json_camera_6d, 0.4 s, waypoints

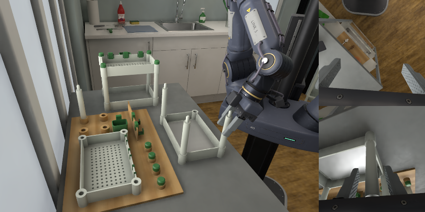R 201 65 655, -44 77 45, 4 52 -85, 45. L 457 -39 511, -4 85 52, 88 28 -39, 110. Base. Camera 506, 4 -85 -52
{"right": {"position": [0.201, 0.065, 0.655], "rotation": [0.895, 0.359, 0.266, 0.043, 0.523, -0.851], "gripper": 0.045}, "left": {"position": [0.457, -0.039, 0.511], "rotation": [0.480, -0.441, 0.759, 0.877, 0.279, -0.392], "gripper": 0.110}, "base": [0.000, 0.000, 0.000]}

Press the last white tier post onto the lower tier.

{"right": {"position": [0.196, -0.002, 0.617], "rotation": [0.894, 0.359, 0.266, 0.042, 0.525, -0.850], "gripper": 0.045}, "left": {"position": [0.457, -0.039, 0.511], "rotation": [0.479, -0.440, 0.759, 0.877, 0.279, -0.392], "gripper": 0.110}, "base": [0.000, 0.000, 0.000]}
